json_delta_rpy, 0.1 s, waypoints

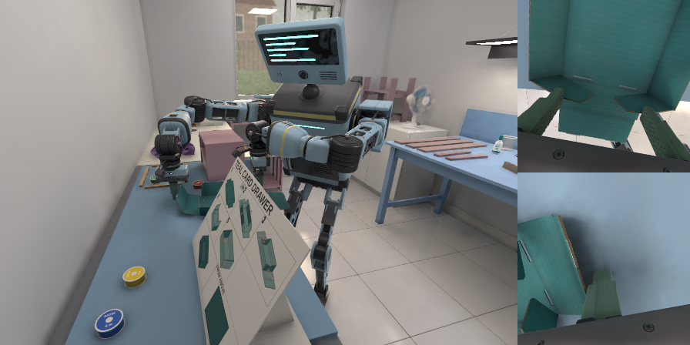R 590 -338 55, -1 0 -100, 63 -78 -1, 0. L 397 -86 94, 0 0 -100, -78 -63 1, 97. Base. Camera 1154 383 509, -79 -48 -38, -53 85 1

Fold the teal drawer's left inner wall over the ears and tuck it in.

{"right": {"position": {"x": -0.1, "y": 0.3, "z": -0.2}, "rotation": {"roll": -0.3, "pitch": 0.0, "yaw": 0.2}}, "left": {"position": {"x": 0.9, "y": -1.0, "z": -8.0}, "rotation": {"roll": -0.5, "pitch": 0.1, "yaw": 0.0}, "grip": 0.65}, "base": {"forward": 0.0, "left": 0.1, "turn_left": 0.0}}
